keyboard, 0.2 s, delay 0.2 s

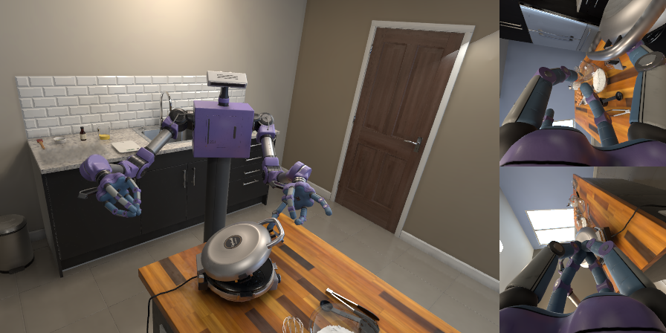R -343 612 930, 76 26 -59, 29 68 67, 8, tips 0 -15 181, 12 -4 180, 3 13 179, -2 -1 171. L 231 600 936, -14 26 -96, -81 52 26, 195, tips 0 108 180, 27 0 179, 0 -117 175, -5 1 176. Camera 873, 4 40 92, 99 -10 0

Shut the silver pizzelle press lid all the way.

R> x8 L> d8 f21 w2 q1 l1
